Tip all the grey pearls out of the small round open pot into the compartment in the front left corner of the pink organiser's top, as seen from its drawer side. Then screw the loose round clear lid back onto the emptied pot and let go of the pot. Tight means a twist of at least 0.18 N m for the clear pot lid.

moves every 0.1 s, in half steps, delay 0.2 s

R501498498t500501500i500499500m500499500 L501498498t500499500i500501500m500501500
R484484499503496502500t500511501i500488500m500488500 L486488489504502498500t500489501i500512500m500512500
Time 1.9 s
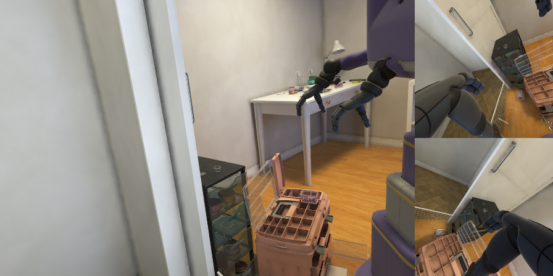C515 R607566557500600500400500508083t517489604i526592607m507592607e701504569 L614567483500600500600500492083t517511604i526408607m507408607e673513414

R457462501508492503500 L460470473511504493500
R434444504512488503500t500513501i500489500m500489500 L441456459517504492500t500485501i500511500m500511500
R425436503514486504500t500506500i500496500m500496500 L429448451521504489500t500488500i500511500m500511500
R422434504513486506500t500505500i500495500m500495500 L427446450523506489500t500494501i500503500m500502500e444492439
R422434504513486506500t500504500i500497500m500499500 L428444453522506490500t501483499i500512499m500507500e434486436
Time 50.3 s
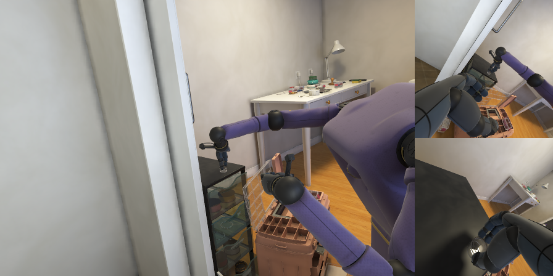C515 R503620566500600501527499596029t516517605i526561606m507561606e570573568 L547594456559525577581480444045t516490606i526429607m507429607e589626375

hold
R504510500 Lt500501500i500499500m500499500
R504504500500492500500 L503492518504496500500
R504492500500482500500 L503482544513490501500
R503478502498474499500 L503472570521486504500
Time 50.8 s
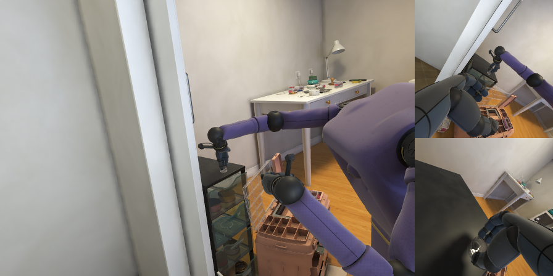C515 R504620566501600501531499595029t517517605i526561606m507561606e569573565 L547594457559525577581481445046t516490606i526429607m507429607e589626375

R503464502498468499500e512476526 L505468583526482504500
R504456500500464500500 L506466589528480504500
R506458499499464502500 L505466590529480502500
R509464494491468504500 L503472586529480502500
R517470484479474503500 L498480579529480502500e518526570
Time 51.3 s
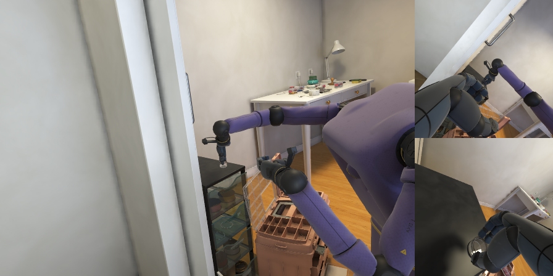C515 R504612566501600501503499600029t517517606i526561606m507561606e572568573 L547586478546507589589494455047t516491606i526428607m507428607e589633388

R524476477472480504500 L496486568528480504500e518520551
R526480474470484507500 L492494559530480505500e527522552
R528480470467486508500 L488506549530480505500e540526558
R528478466467486508500 L486514538528480504500e542522550
R530474460468486506500 L481524526529480502500e534514528
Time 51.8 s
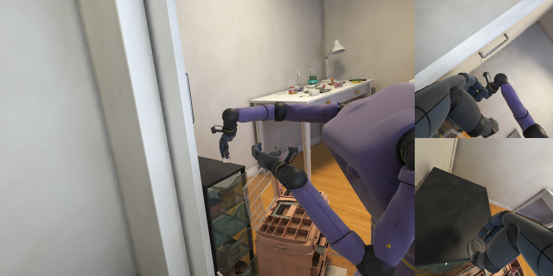C515 R509606560497598479481521596029t517517606i526561606m507561606e579566585 L545582497529482594596508472047t516491606i526428607m507428607e594640407

R531470453468486506500 L476532516529480502500e513506501
R530468448468486506500 L476538509527480502500
R529468445471488505500 L473540502525482501500
R530466441472488506500e507500507 L469542497525482501500
R533462431471486505500 L466546493527480502500
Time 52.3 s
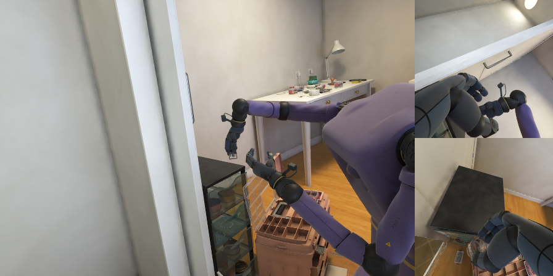C515 R517598547496586450467546582029t517517606i526561606m507561606e586568593 L539590503512458590599515493047t516491606i526428607m507428607e600643412

R535456428468486506500 L471538501528482504500
R533460431471488505500 L477518519524484503500
R528466440476490504500t502528491m500491498 L484496533517488503500
R522472453482492503500 L493480534
R516480467486494503500 L500476526
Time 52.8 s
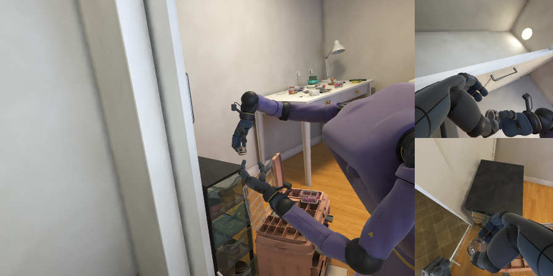C515 R525588528499569428455564562029t517517606i526561606m507561606e588569595 L530599505500438579598517513047t516491606i526428607m507428607e589637411

R508490484 L502484513501500498500
R503496495
hold
hold
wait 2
R502498501 L501496498
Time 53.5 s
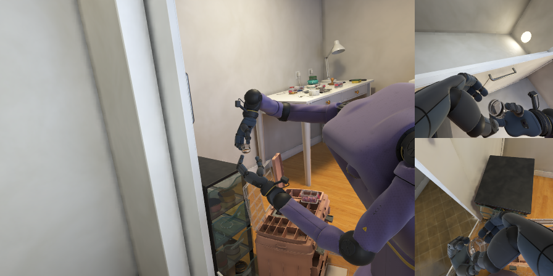C515 R528584522501563423452568555029t517518605i526562606m507562606e587569594 L529596510499436577598516515047t516491606i526428607m507428607e588636419

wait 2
L496486507
L489474517
L491470522
L495474523e480484521
L497478520e480484513
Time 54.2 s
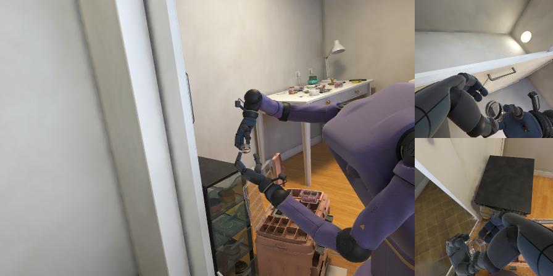C515 R528585522501563423452568555029t517518605i526562606m507562606e588569594 L527593512499436577598516515047t516491606i526428607m507428607e587635421

L500484514e485488512
L502490508
hold
Rt501527491m500490497
hold
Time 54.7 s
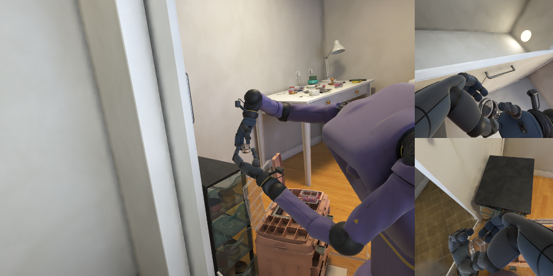C515 R528585522501563423452568555029t517518605i526562606m507562606e587570594 L527589516499436577598516515047t516491606i526428607m507428607e584632425

Lt501495500i500505500m500505500
hold
Li500505500m500505500
Lt500496500i500505500m500505500
Lt500496500i500505500m500505500
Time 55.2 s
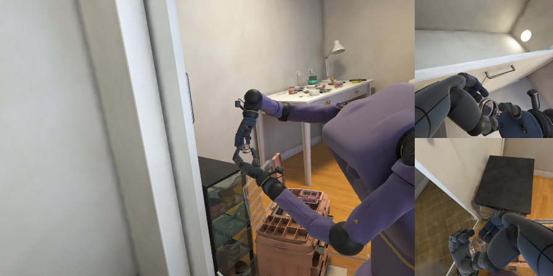C515 R528585522501563423452568555029t516518605i526562606m507562606e587570594 L527589516499436577598516515039t517487606i526432607m507432607e584632425

Lt500501500i500505500m500505500
Li500505500m500505500
Li500505500m500505500
Li500505500m500505500
Li500499500m500506500
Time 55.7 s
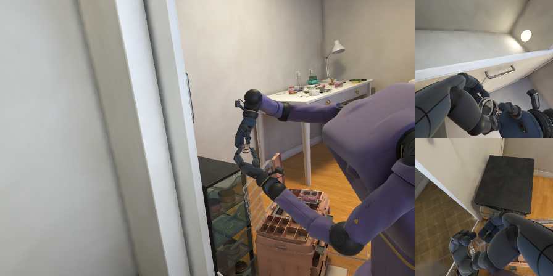C515 R528585522501563423452568555029t516518605i526562606m507562606e587570594 L527589516499436577598516515032t517487606i526439607m507439607e584632425

Lm500506500
R501498498
hold
Lm500506500
hold
Lm500507499
Lt500497500i500502499m500502499
Lt501487498i500509497m500506498
Lt502477495i500515494m500509497
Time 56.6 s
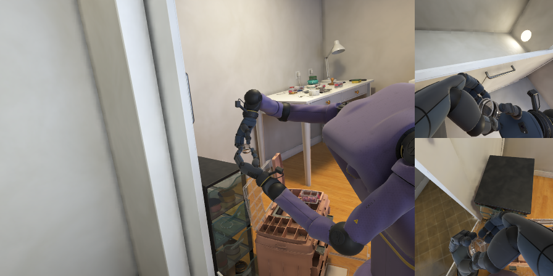C515 R528585522501563423452568555029t516518605i526562606m507562606e587570594 L526589516499436577598516515031t517488606i526442607m507442607e584632425

Lt503470492i500520491m500512496
Lt503472492
Lt503472492i500520491m500512496
Lt503478495i500516494m500510497
Rt504527491 Lt504480496i500515494m500509497
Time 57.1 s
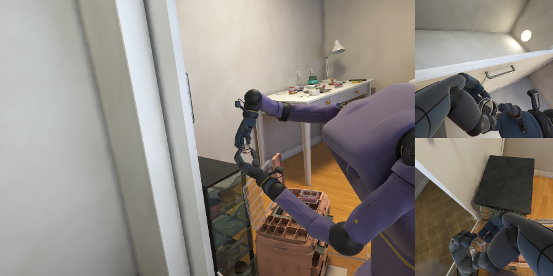C515 R528585522501563423452568555029t516518605i526562606m507562606e587570594 L526589516499436577598516515026t515485605i526443607m507443607e584632425

hold
L503496499499500502500
R501496498499502497500 L503496499499496506500
R501496498500504496500 L503496499500490512500e485486502
R501498498500506493500 L503496499500486519500
